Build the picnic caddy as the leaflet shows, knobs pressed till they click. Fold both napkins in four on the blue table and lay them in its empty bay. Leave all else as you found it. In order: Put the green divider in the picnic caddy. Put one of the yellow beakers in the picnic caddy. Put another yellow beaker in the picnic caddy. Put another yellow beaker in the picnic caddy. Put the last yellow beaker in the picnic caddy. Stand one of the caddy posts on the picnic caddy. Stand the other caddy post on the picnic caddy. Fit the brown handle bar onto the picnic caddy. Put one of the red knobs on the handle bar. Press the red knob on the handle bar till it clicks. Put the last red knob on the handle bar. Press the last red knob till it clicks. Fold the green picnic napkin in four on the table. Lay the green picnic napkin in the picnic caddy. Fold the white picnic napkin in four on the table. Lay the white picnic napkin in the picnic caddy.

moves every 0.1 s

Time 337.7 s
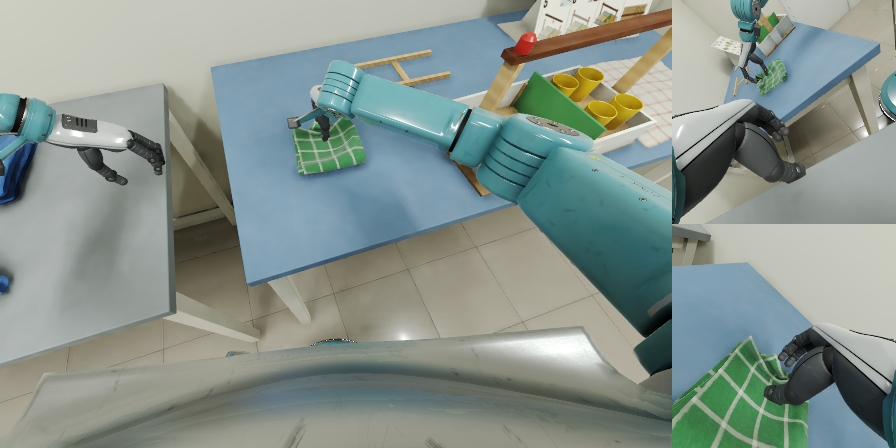C561 R491612378497599513479486597044t515517624i521576625m504576626e560563308 L402602335499600500410499456051t516486625i521421625m504420625e372554258

R498512503
R498507507
R497502510
R497500511
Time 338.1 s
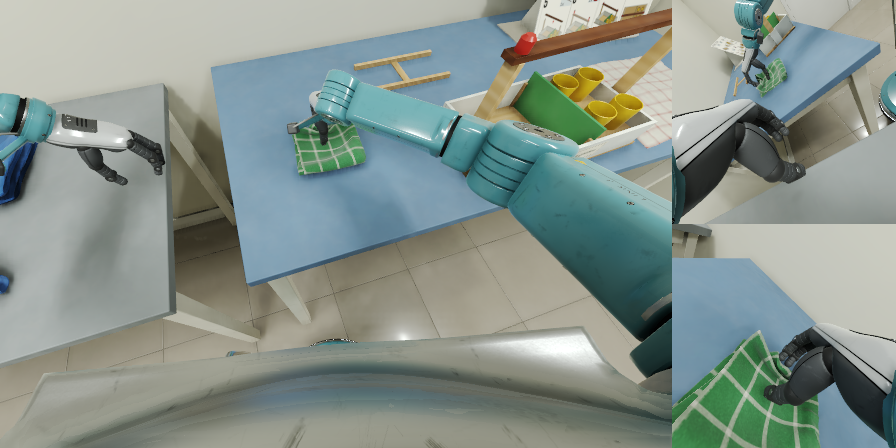C561 R490616381497599513479486597044t515517624i521576625m504576626e556564308 L402602335499600500410499456051t516486625i521421625m504420625e372554258

R497498511
R498499511
R497499511
R497500510
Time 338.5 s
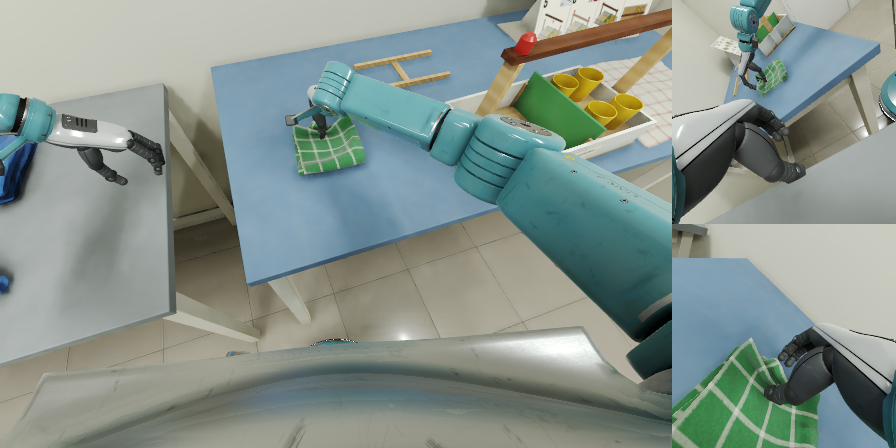C561 R489615385497599513479487597044t515517624i521576626m504576626e551562308 L402602335499600500410499456051t516486625i521421625m504420625e372554258

R497501509
R498503508
R498503506
R499503505
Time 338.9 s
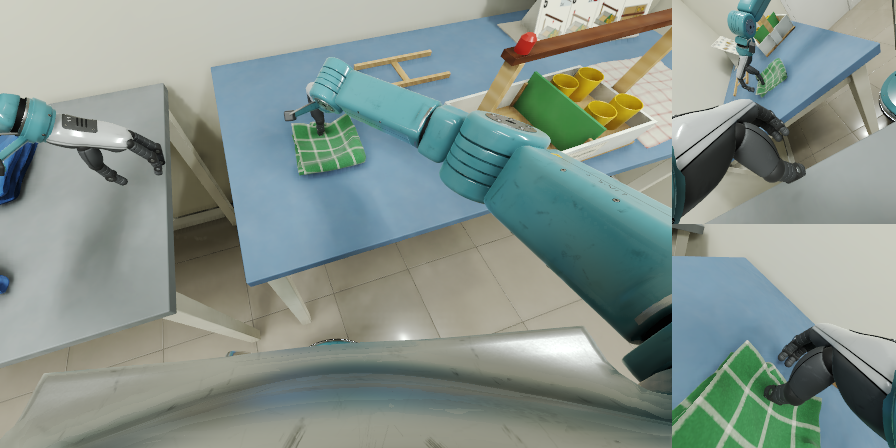C561 R488616389497599513479486597044t515517624i521576625m504576626e546561308 L402602335499600500410499456051t516486625i521421625m504420625e372554258

hold
R500501501
hold
R500500500
R500496499
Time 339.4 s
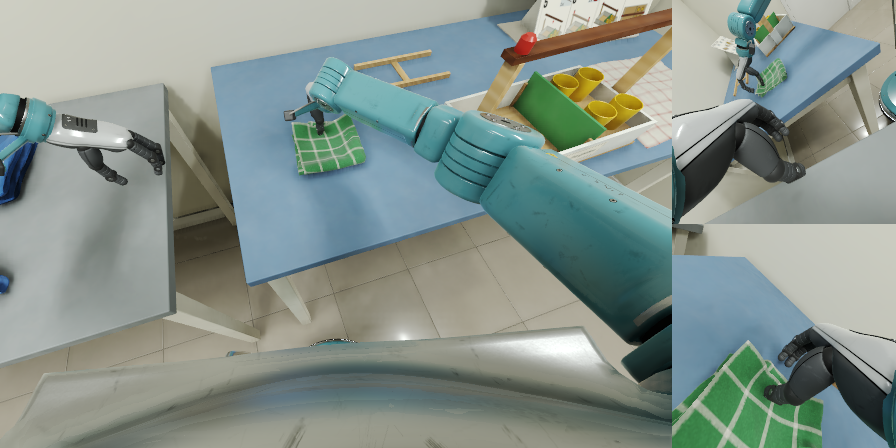C561 R488617390497599513479486597044t515517624i521576625m504576626e545561307 L402602335499600500410499456051t516486625i521421625m504420625e372554258

R500492499
R500493499
R500497500
hold
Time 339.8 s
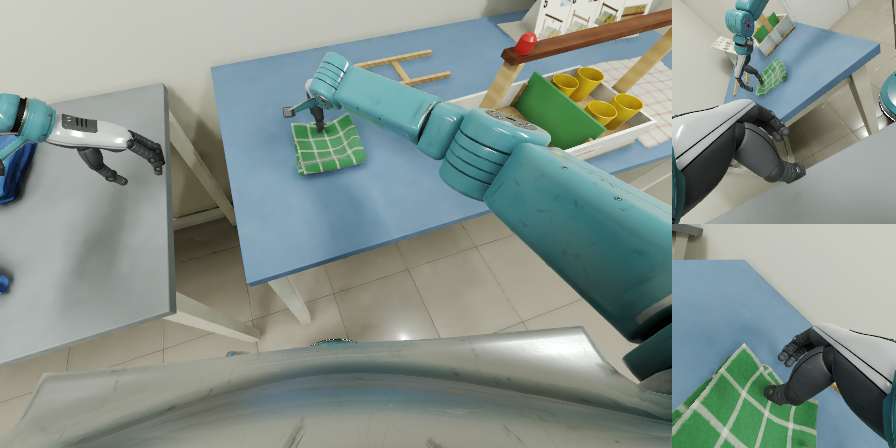C561 R488614389497599513479486597044t515517624i521576625m504576626e546560308 L402602335499600500410499456051t516486625i521421625m504420625e372554258

hold
R501493496500499500500t500504500i500497500m500497500
R503486491499498500500t500503500i500498500m500499500
R506482485499498499500t500508499i500495499m500497499e525495505
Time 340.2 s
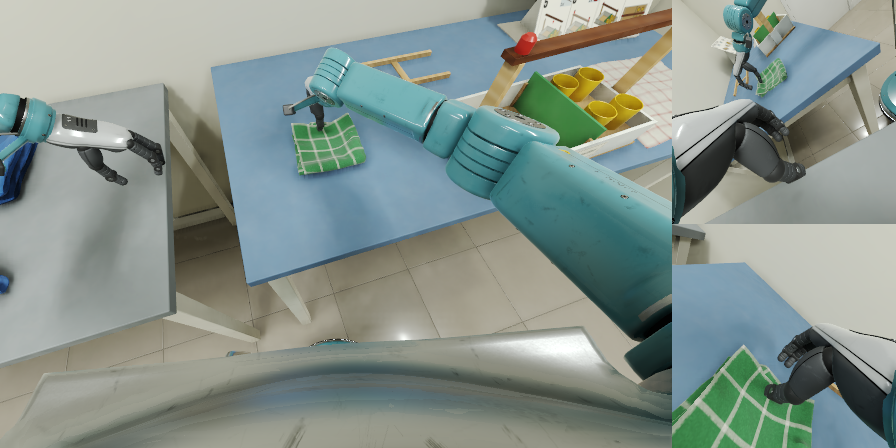C561 R488611387497599513478487597040t515520624i521574625m504574626e550560309 L402602335499600500410499456051t516486625i521421625m504420625e372554258

R507482479499497499500t500501500i500499500m500499500e529495504
R508489472t500506499i500496499m500497499
R509496468498499500500t500499500i500499500m500498500
R510500467t500503500i500498500
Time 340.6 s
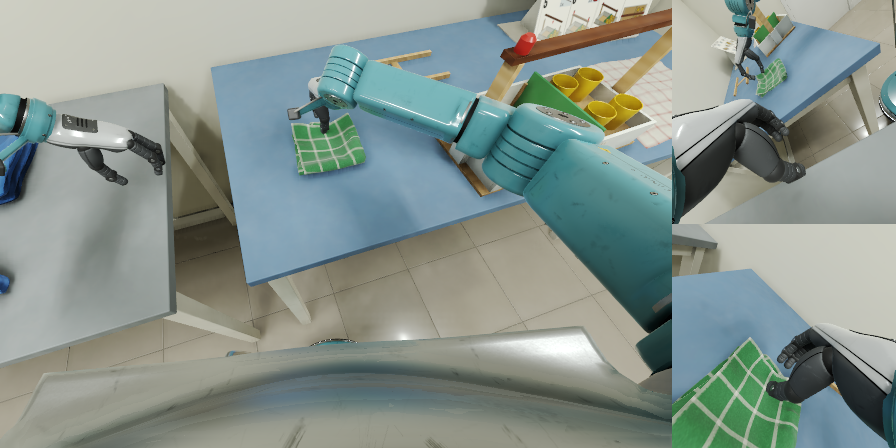C561 R492606376497599512475488596033t515524624i521571625m504572625e562560309 L402602335499600500410499456051t516486625i521421625m504420625e372554258

R510499468499499500500t500508499i500495500m500498500
R510500467t500501500i500499500m499500500
R510501469t500497500i500501500e521504495
R508508473
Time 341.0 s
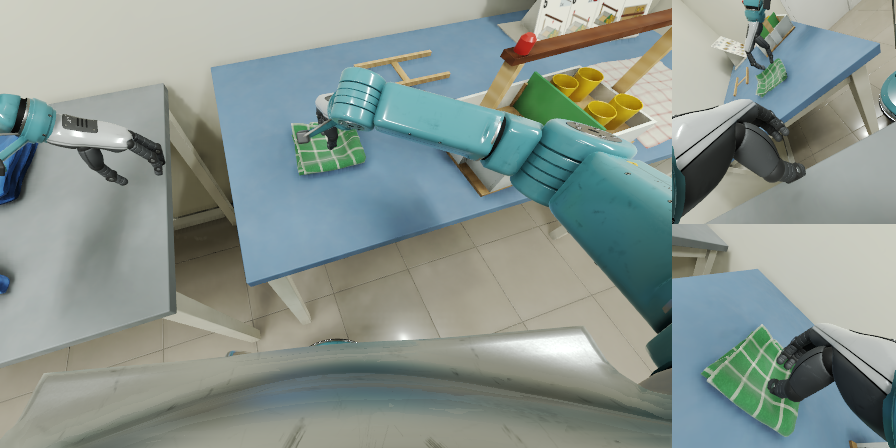C561 R496606362497599511474488596029t515526624i521569625m504571625e573563307 L402602335499600500410499456051t516486625i521421625m504420625e372554258

R506513479
R503515486
R502513493499499500500m501500500
R500508497
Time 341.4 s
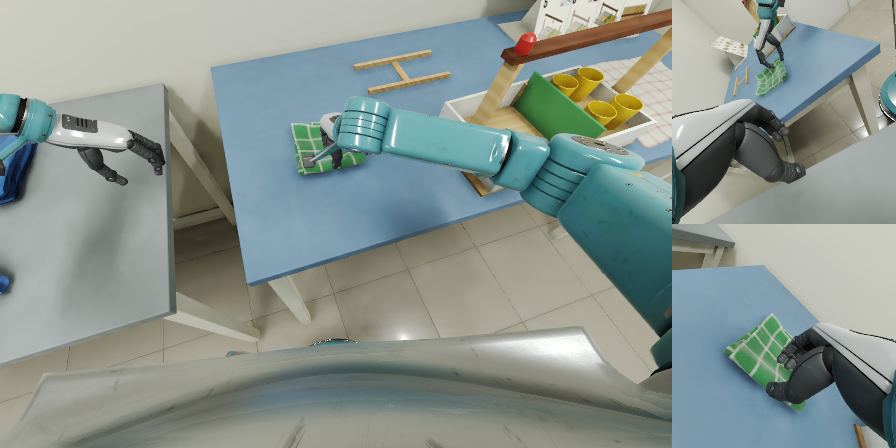C561 R498612356497599511474489596034t515523624i521571625m504572625e576567304 L402602335499600500410499456051t516486625i521421625m504420625e372554258

hold
R500500500
hold
R500501500
R500505500
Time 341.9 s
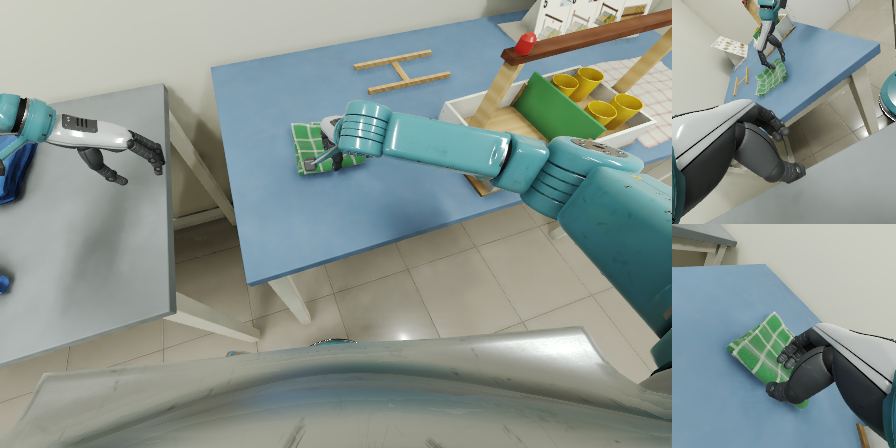C561 R498613355497599510474489596034t515523624i521571625m505572625e576567304 L402602335499600500410499456051t516486625i521421625m504420625e372554258

R500509500
R500511500
R500511500
R500511500
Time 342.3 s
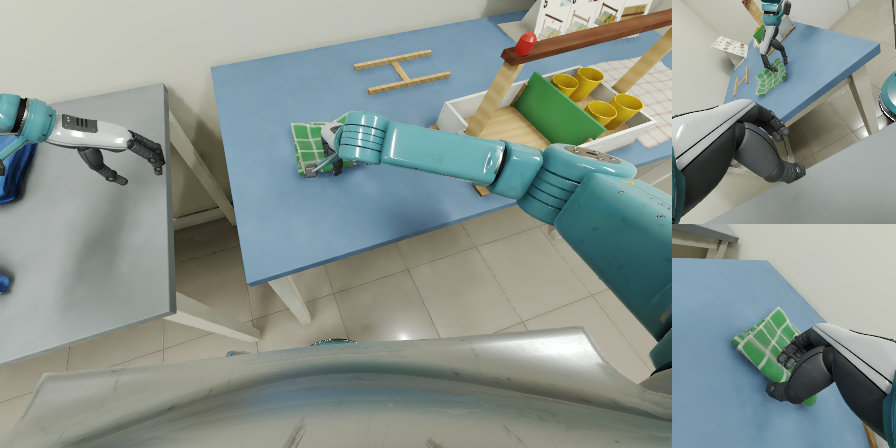C561 R498618355497599510474489596034t515523624i521571625m505572625e576569303 L402602335499600500410499456051t516486625i521421625m504420625e372554258

R500509500
R500506500
hold
R500505500t500499501
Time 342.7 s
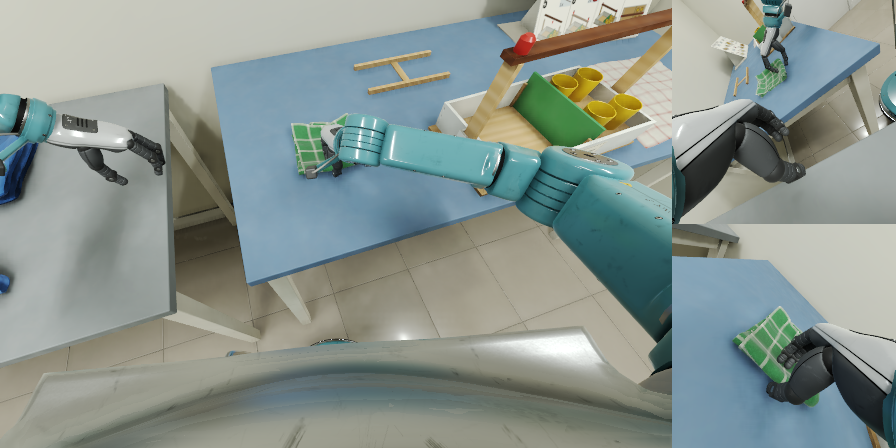C561 R498618356496599510473489596034t515523624i521571625m505572625e575570303 L402602336499600500410499456051t516486625i521421625m504420625e372554258

R500504500500501499500t501499501
R500503500
Rt501501500i500498500m500498500
R500503501t501502500i500499500m500499500
Rt501507499i500496500m500498500
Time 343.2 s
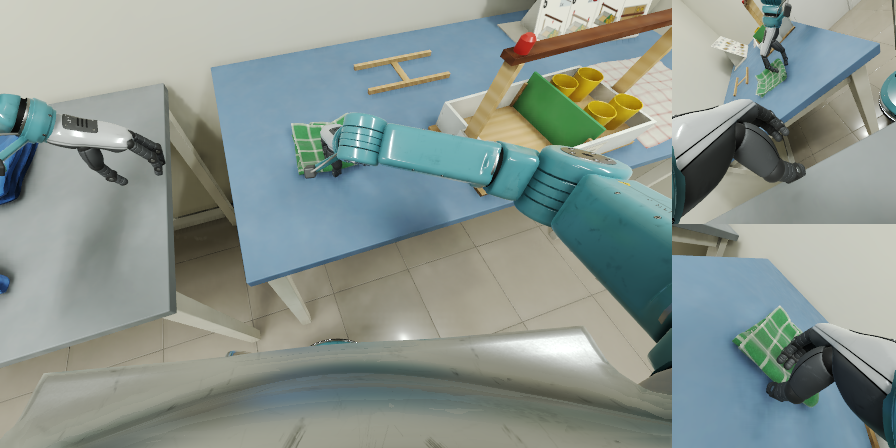C561 R497618356497599510474490596032t514523624i521570625m505570625e575570303 L402602335499600500410499456051t516486625i521421625m504420625e372554258

R500503502t502512498i500494499m500497499
R500502503t501512498i500494499
Rt501512497i500493498m500496499
R500501502t501509497i500494498m500495499
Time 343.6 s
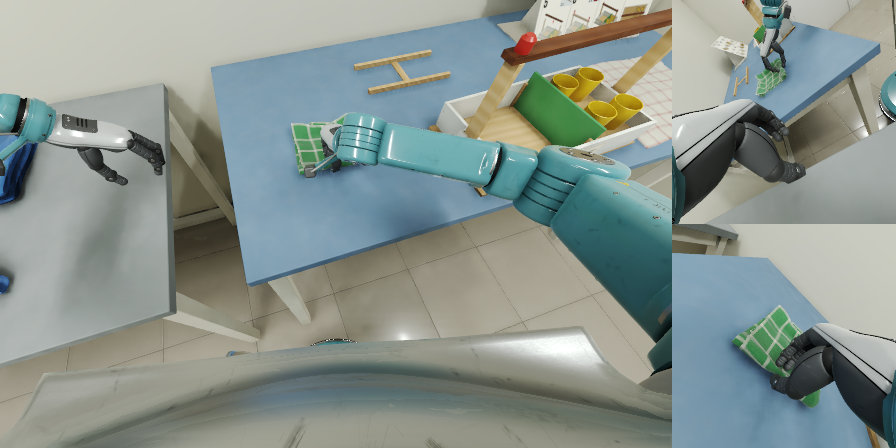C561 R498619356497599510474490596014t516536622i521562624m505567624e575570303 L402602335499600500410499456051t516486625i521421625m504420625e372554258

R499501502t501507498i500495499
R499502502i500496500m500496500
R500502502t500503500
R500503502t500503500i500497500m500497500
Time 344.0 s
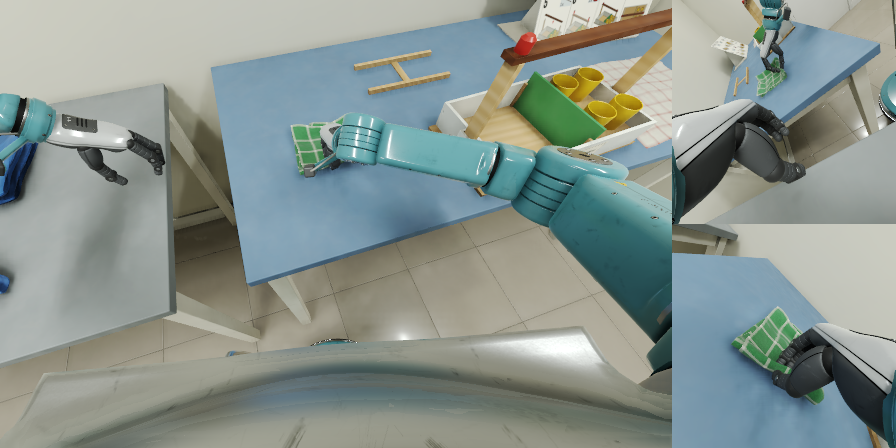C561 R497619357497599510474489596005t517541621i521558623m505562624e574570303 L402602335499600500410499456051t516486625i521421625m504420625e372554258

R500503502t500504500i500496499m500497500
R500503502t500504499
R500504502t500505499i499495499m500497500
R500503502t500506499
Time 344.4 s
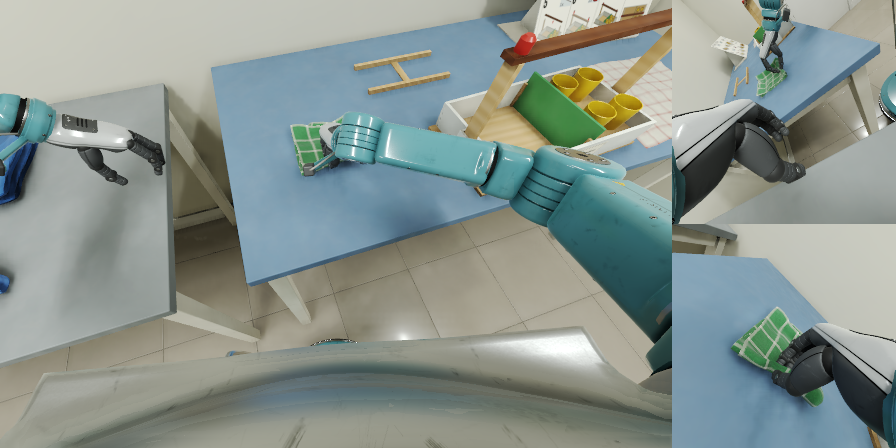C561 R497619358497599511474489596003t517541621i521557624m505560624e574570303 L402602335499600500410499456051t516486625i521421625m504420625e372554258

Rm500498500
R501503501t500507498i500494498m500497499
hold
Rt500507497i500493498m500497499
hold
hold
R501503500
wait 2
R500495502
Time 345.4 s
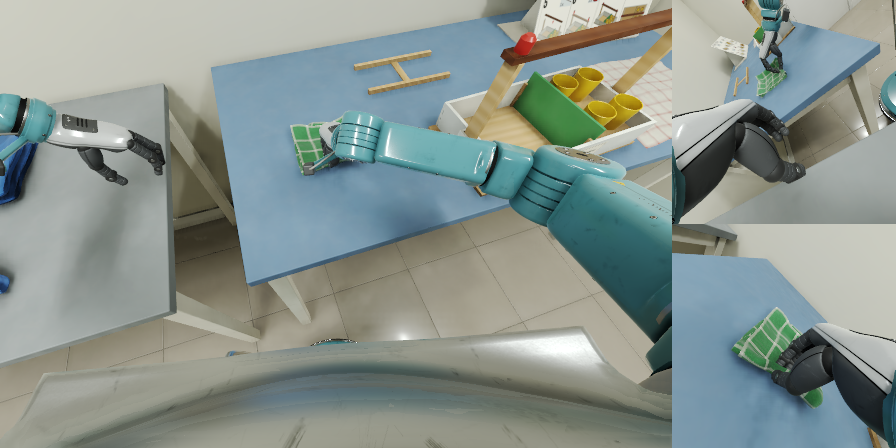C561 R497619358497599511474489596002t517541622i521557624m505558624e573570303 L402602335499600500410499456051t516486625i521421625m504420625e372554258

R500489505
R499482507
R498477508
R497473508
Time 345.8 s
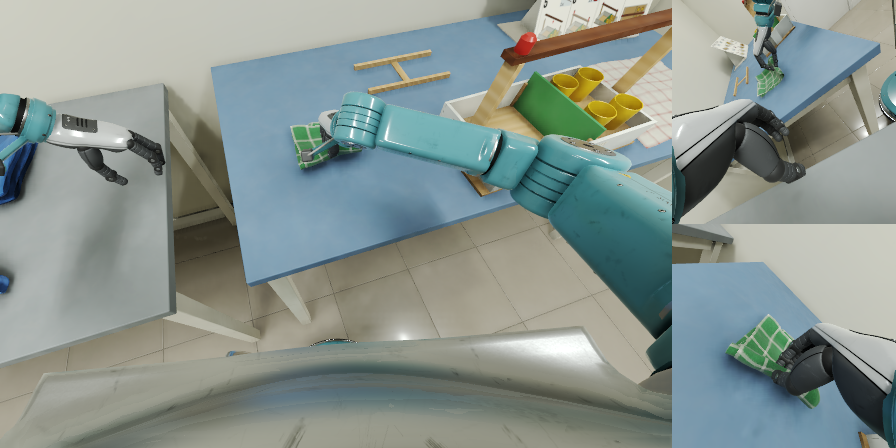C561 R496612361497599510474489596001t517541622i521557624m505558624e573567305 L402602335499600500410499456051t516486625i521421625m504420625e372554258

R498473507
R500472504501499500500t500508498
R502472501e505485505
R503472500502499501500m500497500e507485505
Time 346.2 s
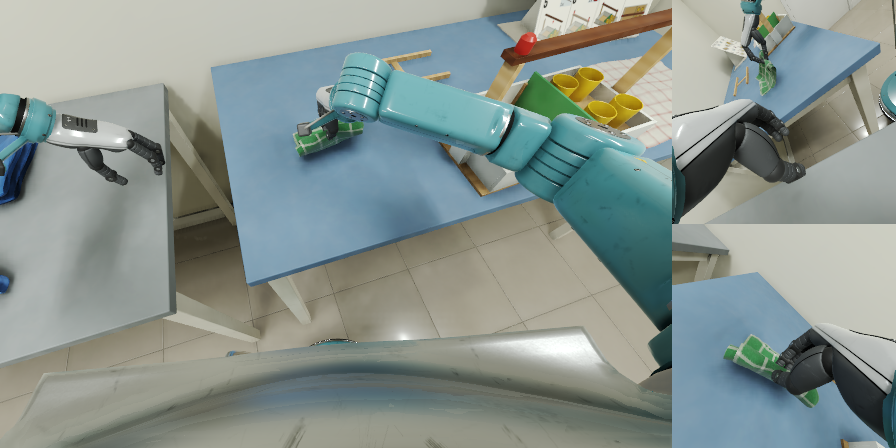C561 R496600363497599511473488596001t517541622i521557624m505558624e573561307 L402602335499600500410499456051t516486625i521421625m504420625e372554258

R503473498t500509497i500493498
R504473498502499501500i500492498m500496499
R504472497
R505474495502499500500i499491497
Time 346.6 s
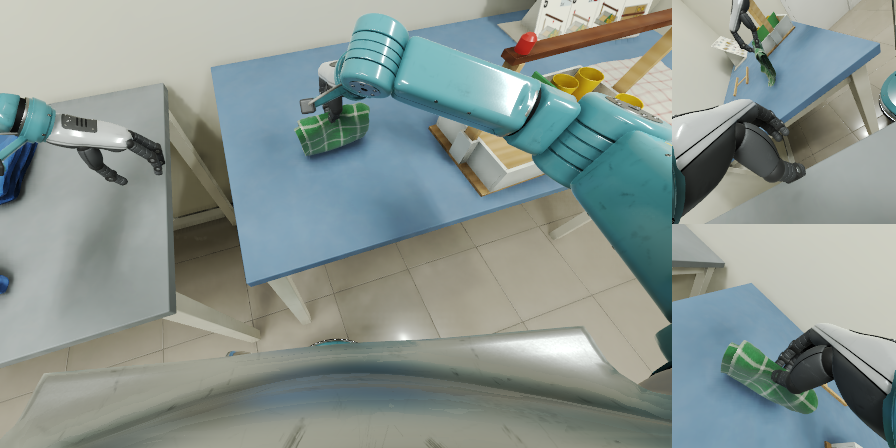C561 R498588362495599514472485595001t517541623i521557625m504557624e576556309 L402601335499600500410499456051t516486625i521421625m504420625e372554258

R508474494502499500500t500510497m500496499
R511477492502499501500
R514479490t500511496
R517482488501499500500i500490497
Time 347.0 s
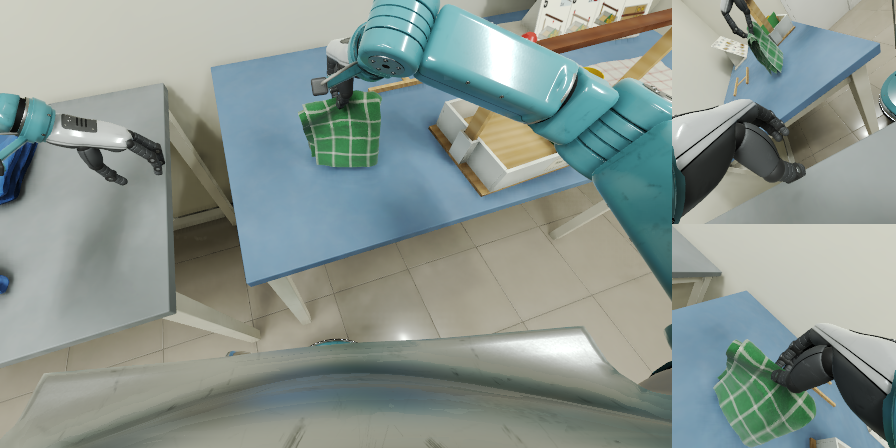C561 R502577358494598517471482594000t517541623i520557625m504556625e581552308 L402601335499600500410499456051t516486625i521421625m504420625e372554258

R518485486501499500500m500496498
R519488485501499500500t500511496e522493493
R520488484501500501500e522493492
R520488484501500501500e522494491
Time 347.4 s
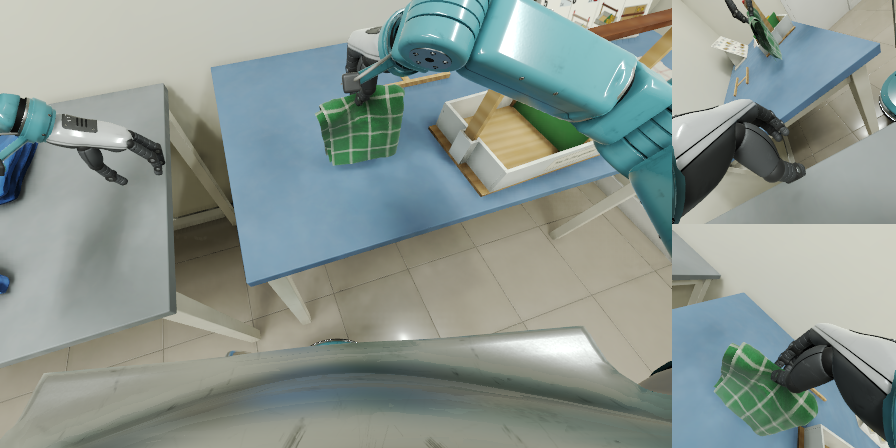C561 R511571352493598519470480593000t517541623i521556625m504556625e590550305 L402602335499600500410499456051t516486625i521421625m504420625e372554258

R520489485501499500500m500496498
R520489485501499500500
R520489485501499500500
R519489486501500500500
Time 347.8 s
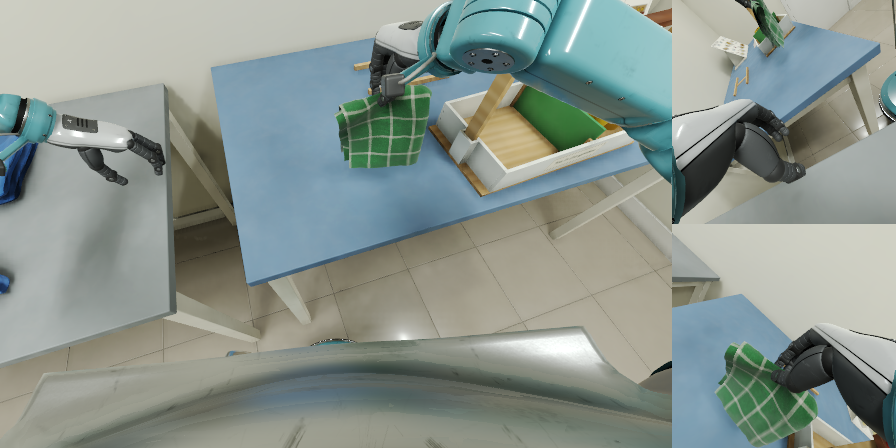C561 R519567345493597521469478592000t517541623i521556625m504556624e600548301 L402602335499600500410499456051t516486625i521421625m504420625e372554258

R517490487501500500500
R513492490
R509495493500499500500
R505497497
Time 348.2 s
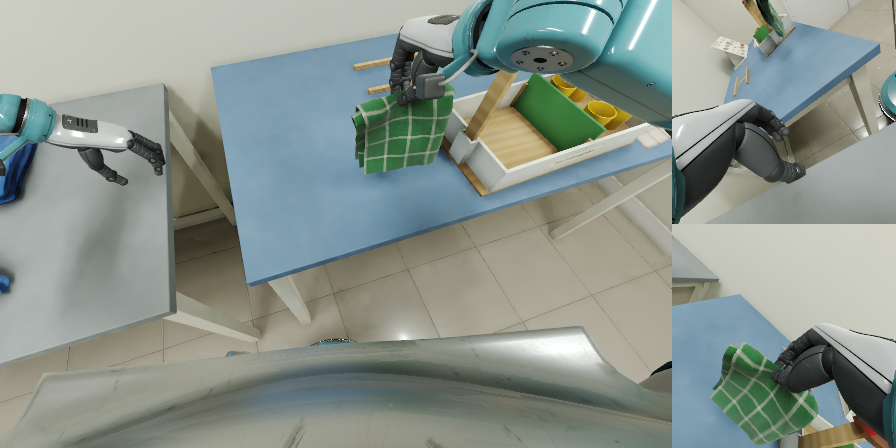C561 R525563341492597522469476592000t517541623i521557625m504556624e605546297 L402602335499600500410499456051t516486625i521421625m504420625e372554258

R502499499500500500500
hold
hold
hold
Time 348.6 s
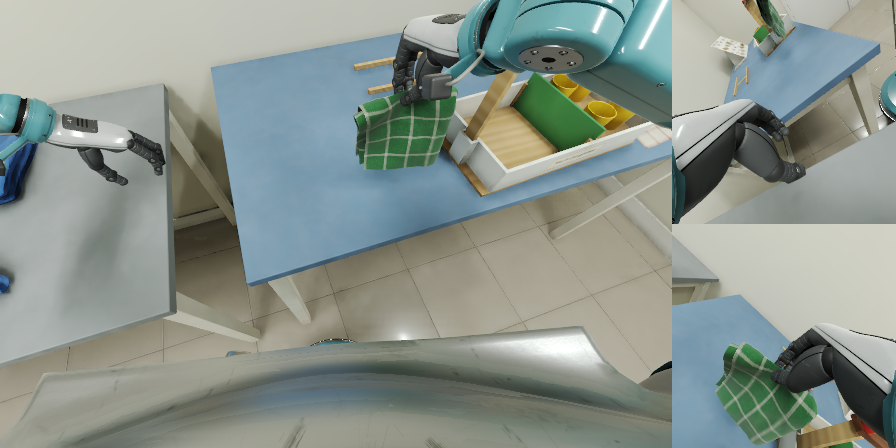C561 R526563341492597522469476592000t517541623i521557625m504556624e606546297 L402602335499600500410499456051t516486625i521421625m504420625e372554258

hold
hold
hold
hold
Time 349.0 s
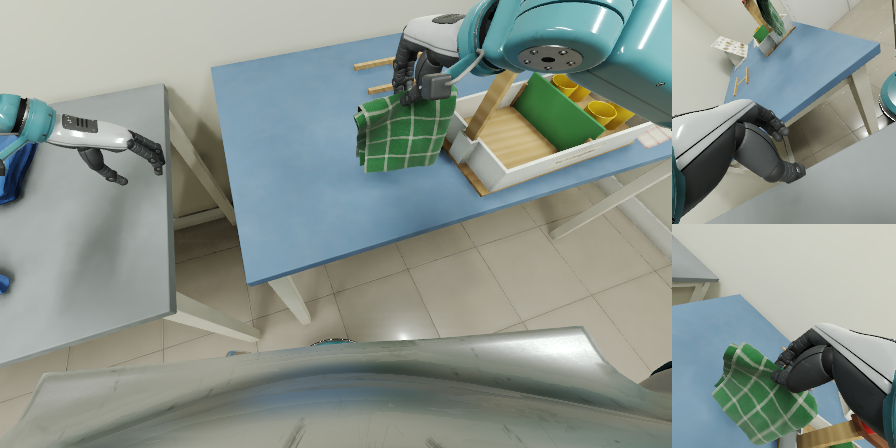C561 R526563341492597522469476592000t517541623i521557625m504556624e606546297 L402602335499600500410499456051t516486625i521421625m504420625e372554258

B500499500
B499493500
B498484501
B497474502
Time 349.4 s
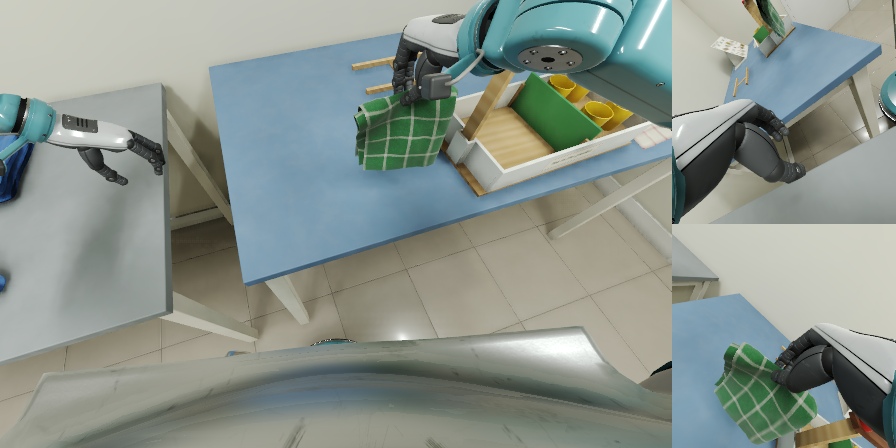C561 R526563341493597522469477592000t517541623i521557625m504556624e606546297 L402602335499600500410500456051t516486625i521421625m504420625e373554258

B495465502
B494456502
B493449502
B493444503
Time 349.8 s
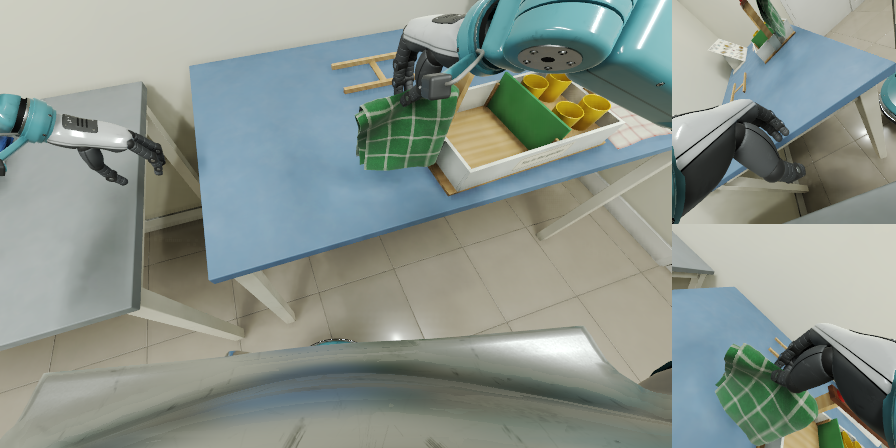C561 R526563341493597522469477592000t517541623i521557625m504556624e606546297 L402602335499600500410499456051t516486625i521421625m504420625e373554258

B492440504
B492436504
B491435503
B491435503
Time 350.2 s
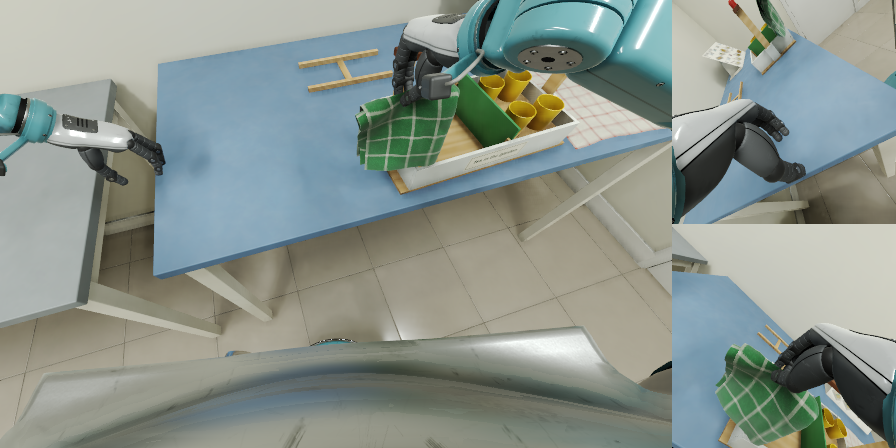C561 R526563341492597522469476592000t517541623i521557625m504556624e606546297 L402602335499600500410499456051t516486625i521421625m504420625e372554258

B492437503
Rt500512496 B492440503
B493444503
B494450503
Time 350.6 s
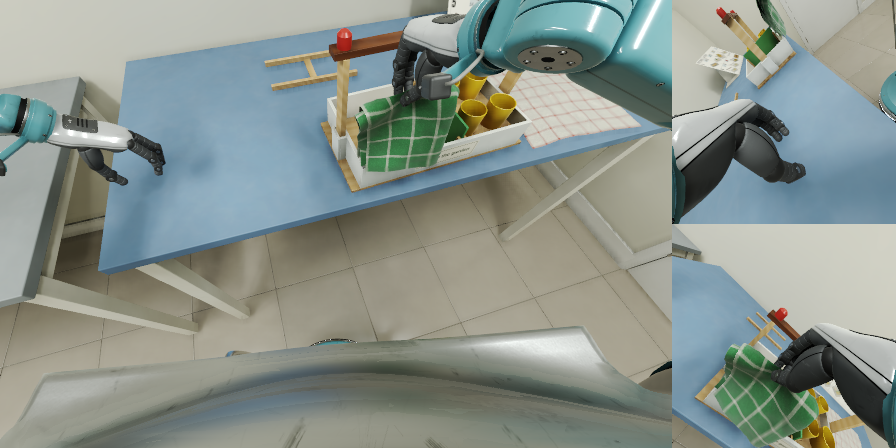C561 R525563341492597522469476592000t517541623i521557626m504556624e606546297 L402602335499600500410499456051t516486625i521421625m504420625e372554258

R499500500t500512495i499489496 B494457503
Rm500495498 B495465502
B497474501
B498484501
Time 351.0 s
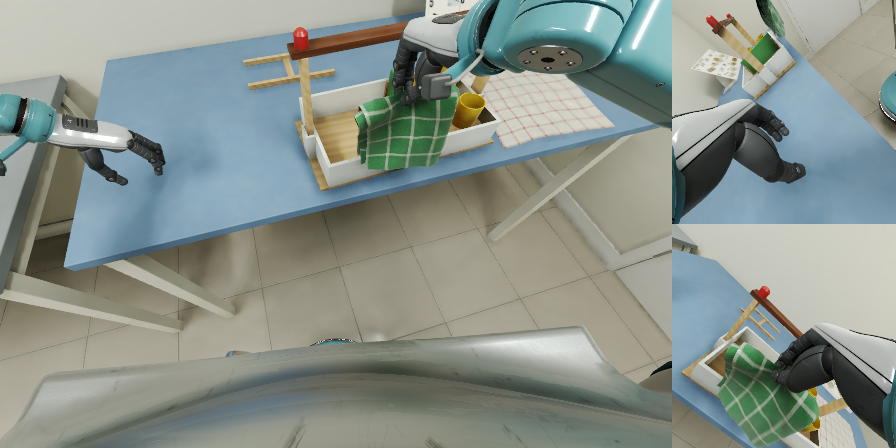C561 R525563341492597522469476592000t517541623i521557626m504555624e605546297 L402601335499600500410499456051t516486625i521421625m504420625e372554258

hold
hold
hold
hold
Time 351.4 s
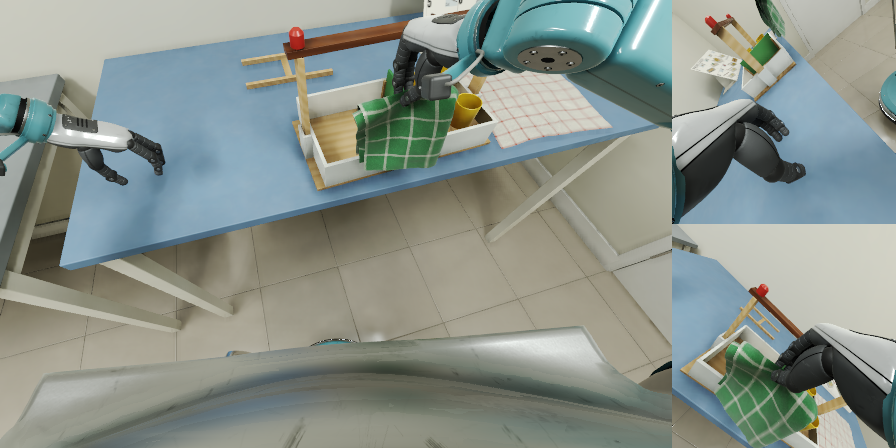C561 R526563341492597522469477592000t517541623i521557626m503555624e606546297 L402602335499600500410499456051t516486625i521421625m504420625e373554258

hold
hold
hold
hold
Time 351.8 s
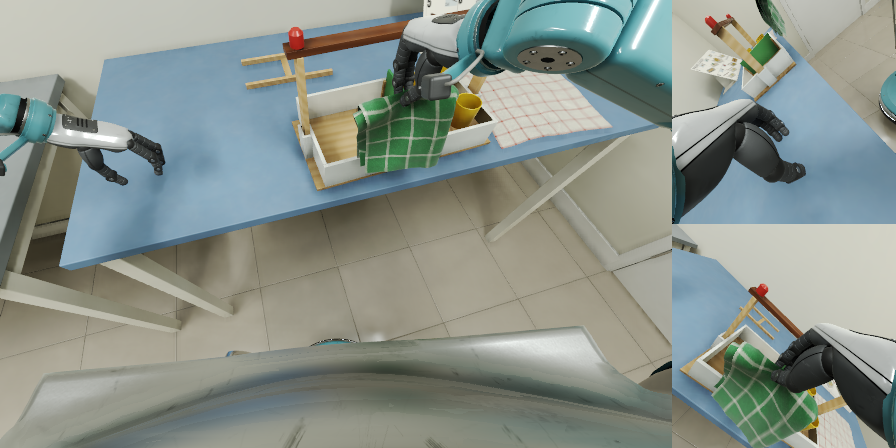C561 R526563341492597522469476592000t517541623i521557626m503555624e606546297 L402602335499600500410499456051t516486625i521421625m504420625e372554258

hold
hold
hold
hold
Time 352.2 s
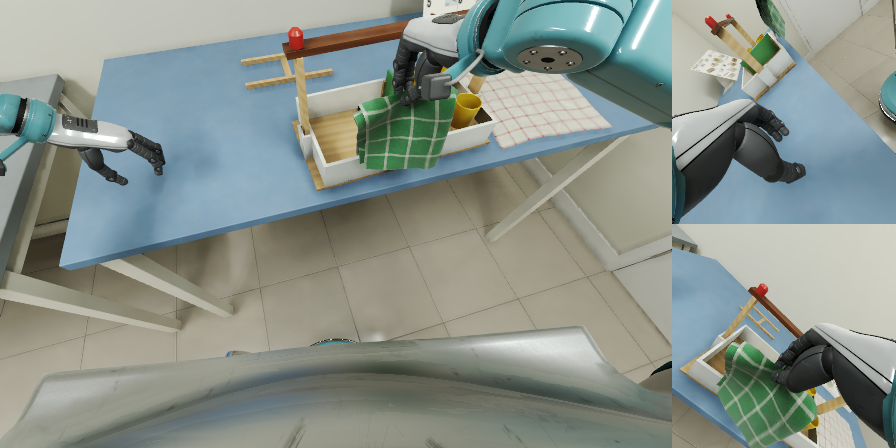C561 R526563341492597522469476592000t517541623i521557626m503555624e606546297 L402602335499600500410499456051t516486625i521421625m504420625e372554258

hold
hold
hold
hold
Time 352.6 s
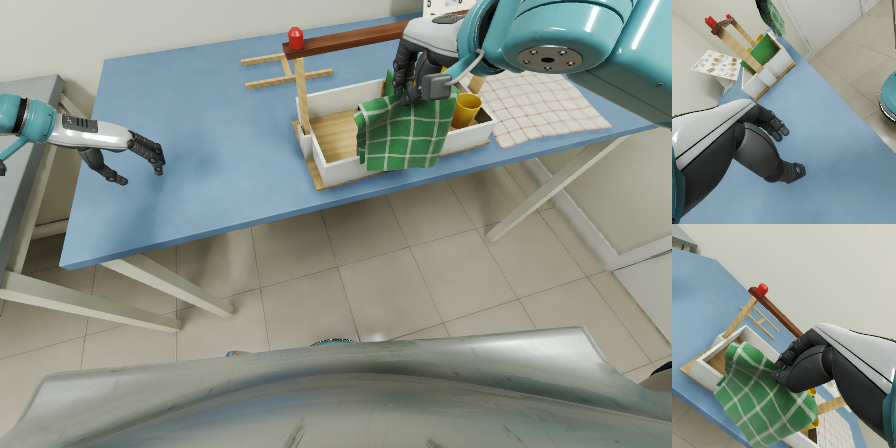C561 R526563341492597522469476592000t517541623i521557626m503555624e606546297 L402602335499600500410499456051t516486625i521421625m504420625e372554258

hold
hold
hold
hold
R499505501501498500500
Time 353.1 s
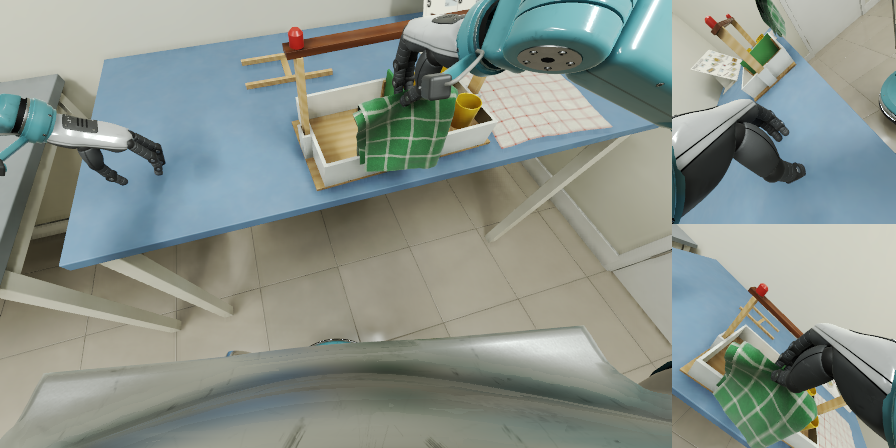C561 R526563341492597522469476592000t517541623i521557626m503555624e606546297 L402602335499600500410499456051t516486625i521421625m504420625e372554258

R497511502502497501500
R496517503502495501500
R496521504503494501500
R496522506504493502500
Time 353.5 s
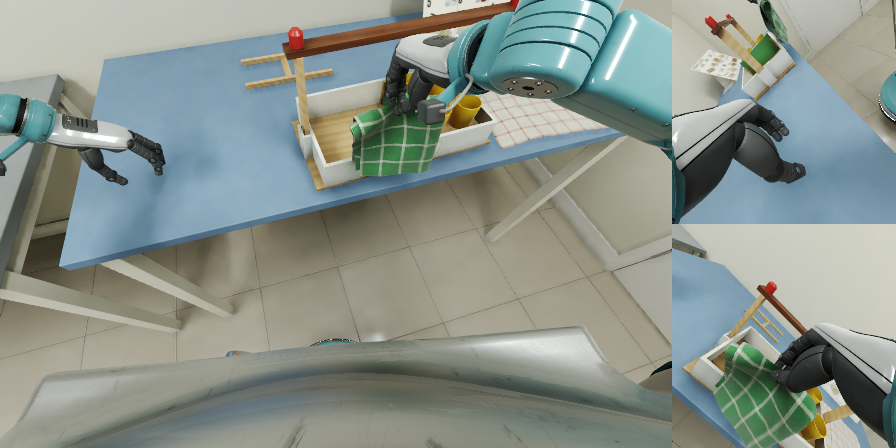C561 R524569342490596525463473589000t517541623i521557626m503555624e607550294 L402602335499600500410499456051t516486625i521421625m504420625e372554258

R495522507504493502500
R495521509504496502500
R494519512504498502500
R494518514504499502500
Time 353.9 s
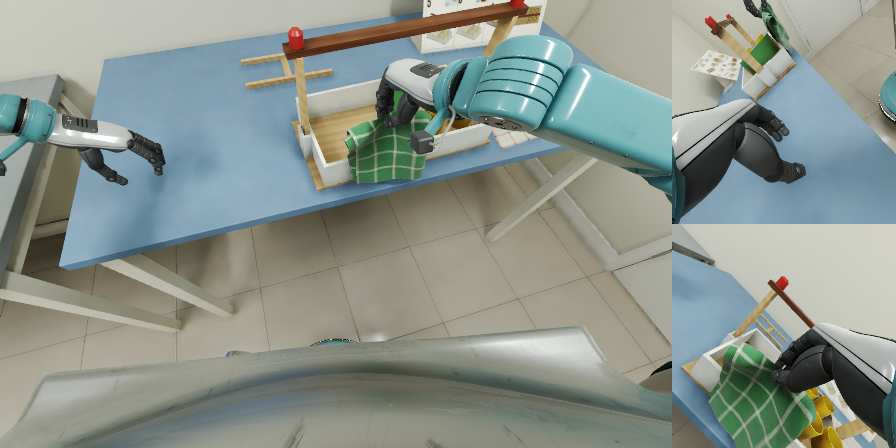C561 R521578346485594530458467584000t517541623i520557626m503555624e608556291 L402602335499600500410499456051t516486625i521421625m504420625e372554258

R495517515505500502500
R495516516505500502500
R494515516504500502500
R494514517503500502500
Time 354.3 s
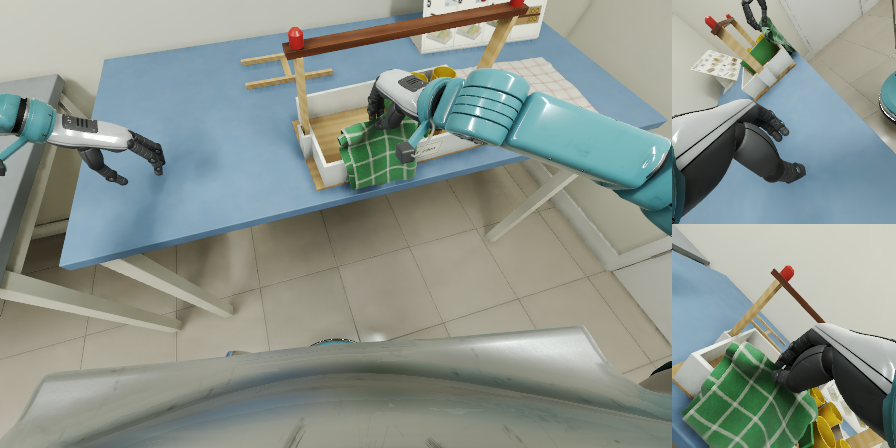C561 R519585353482592535458460582000t517541623i520557626m503555624e606561291 L402602335499600500410499456051t516486625i521421625m504420625e372554258

R494513518503500502500e492507503
R494513518503500501500e491506504
R494513518503501501500e490507504
R493513518502500502500
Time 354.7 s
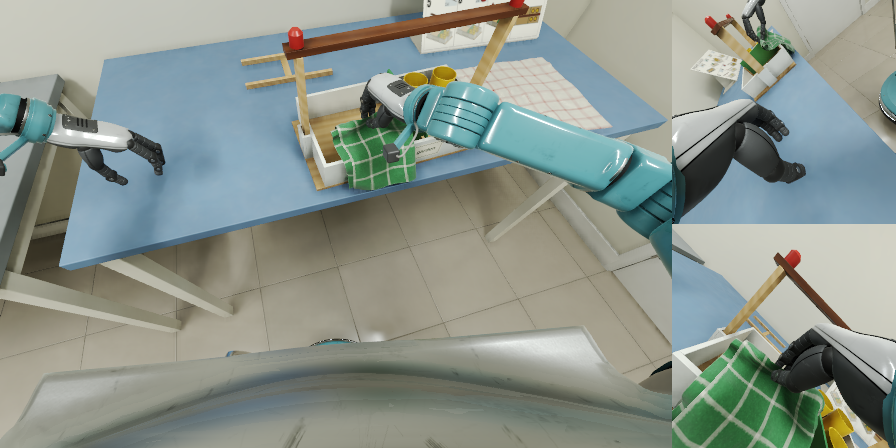C561 R516591361481590539460456580000t517541623i520557626m503555624e602564292 L402602335499600500410499456051t516486625i521421625m504420625e372554258

R494512519502500502500
R494512519502500501500
R493512519
R493512519
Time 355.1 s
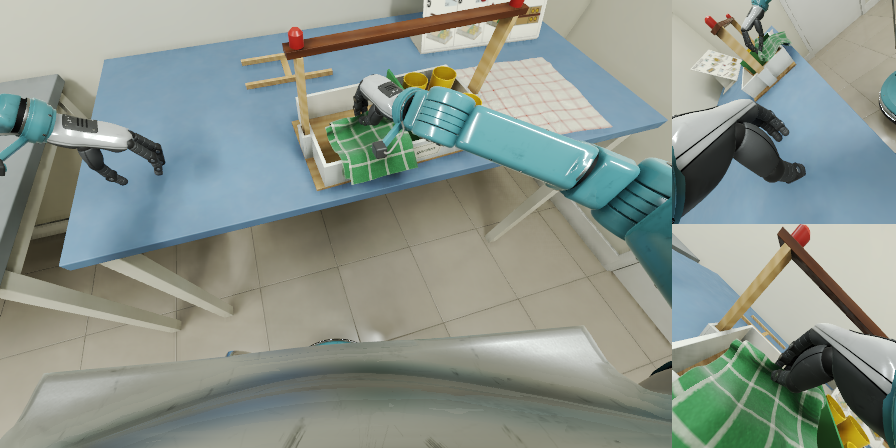C561 R513597370479589541460454579000t517541623i520557626m503555624e597567294 L402602335499600500410499456051t516486625i521421625m504420625e372554258

R494511519
R494511519499500499500
R494512519
R493512519
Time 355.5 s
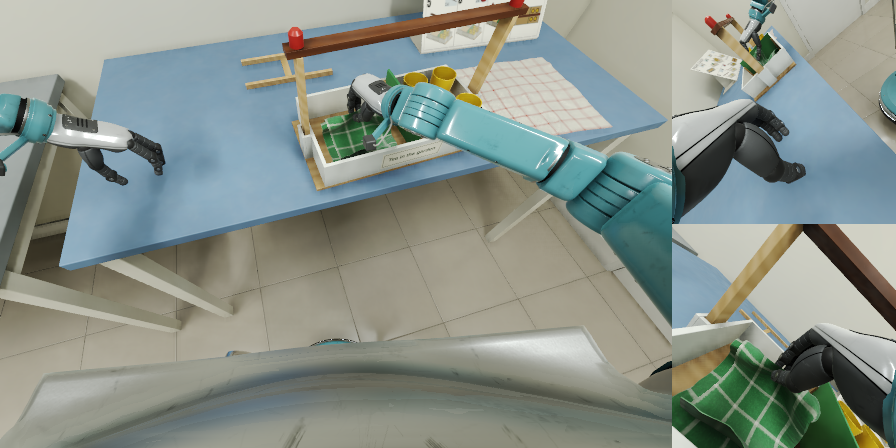C561 R511602378480589540460455580000t517541623i520557626m503555624e590568298 L402602335499600500410499456051t516486625i521421625m504420625e372554258

R493512518499500500500
R494513516498500499500
R496514514498500499500
R497511510498500499500
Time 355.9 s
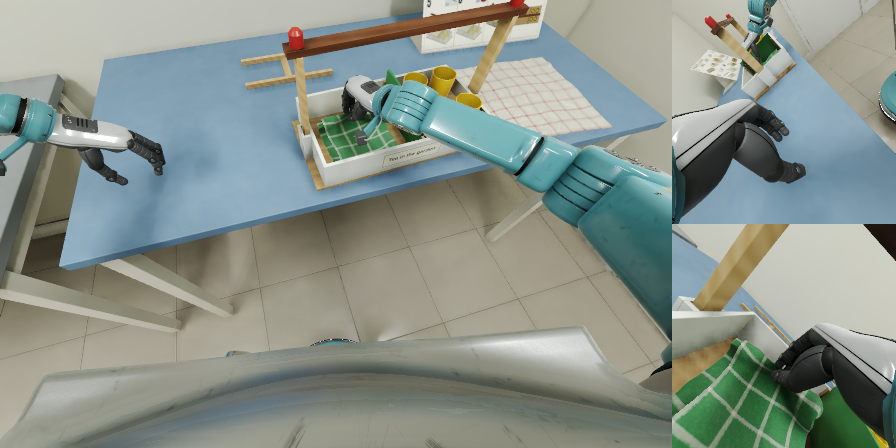C561 R508608385481591538459458581000t517541623i520557626m503555624e583568301 L402602335499600500410499456051t516486625i521421625m504420625e372554258

R498507507
R499504503
hold
R500500500
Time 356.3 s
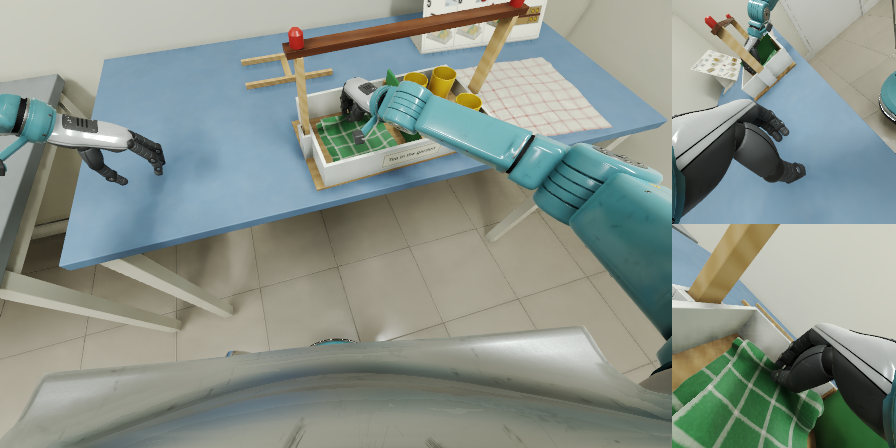C561 R508610387481591537459459581000t517541623i520557626m503555624e581568302 L402602335499600500410499456051t516486625i521421625m504420625e372554258

hold
hold
R499502501499501499500
R498504503497502498500
R497505505496502498500
